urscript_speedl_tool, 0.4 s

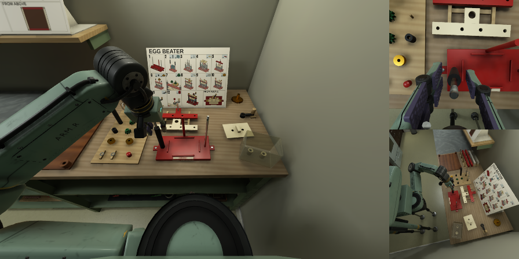R -136 344 315, -1 95 30, 100 0 1, 38. Base. Head 0 48. Camera 475, 0 74 67, 100 0 0

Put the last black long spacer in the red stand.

speedl(in_tool([0.108, -0.036, -0.064, 0.00, 0.00, -0.01]), a=5)
rq_move(157)
set_base([0.000, 0.000, 0.000])
set_head([0.00, 0.00])
